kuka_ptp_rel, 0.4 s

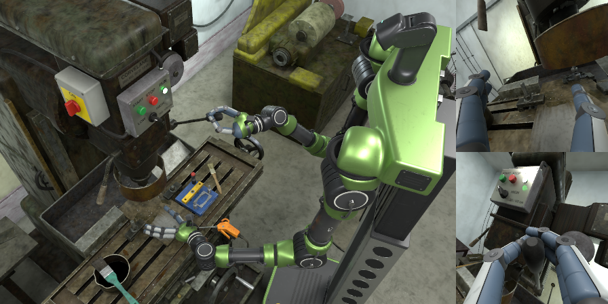R joints -22 -3 134 47 -49 19, 542 27 439, 85 33 42, 13 -89 44, 0, tips 0 -3 142, 12 -1 144, -12 1 144. L joints 20 -1 85 80 -58 -25, 650 279 101, 99 -3 11, 2 -90 -44, 126, tips 0 75 146, 12 -74 147, -12 -74 147. Torso joints 767. Base. Camera 147 871 1355, 24 -60 -77, -93 -38 1

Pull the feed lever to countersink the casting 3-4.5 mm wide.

R: PTP_REL {A1 -0.62, A2 -2.48, A3 -1.30, A4 3.57, A5 3.56, A6 -7.76}
R: SET_middle({middle_x 0.0, middle_y -0.5, middle_z -1.0})
L: PTP_REL {A1 -0.93, A2 1.41, A3 -3.57, A4 1.05, A5 1.04, A6 -2.04}
